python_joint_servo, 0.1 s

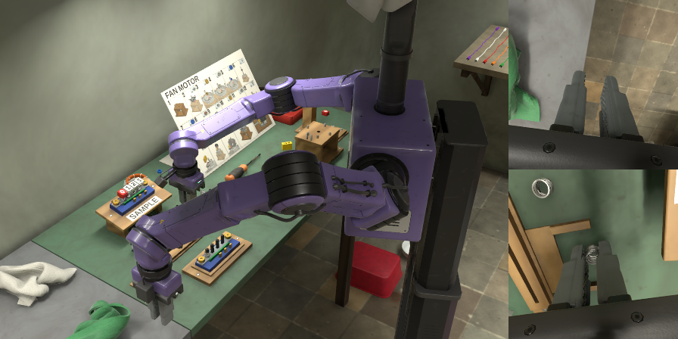R joints 72 27 93 73 47 97 -47, 575 -133 847, 0 0 -100, 90 -43 0, 14. L joints 144 41 8 99 -33 -61 96, 497 385 960, 0 0 -100, -90 43 0, 19. Torso joints 783. Base. Camera 159 1236 1916, 13 -82 -55, -99 -15 -1
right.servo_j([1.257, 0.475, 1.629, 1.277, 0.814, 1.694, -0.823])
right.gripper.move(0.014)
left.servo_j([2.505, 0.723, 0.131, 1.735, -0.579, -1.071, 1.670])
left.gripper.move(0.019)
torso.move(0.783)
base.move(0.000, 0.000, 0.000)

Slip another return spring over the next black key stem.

right.servo_j([1.331, 0.494, 1.626, 1.356, 0.828, 1.776, -0.807])
right.gripper.move(0.000)
left.servo_j([2.506, 0.724, 0.130, 1.736, -0.579, -1.071, 1.670])
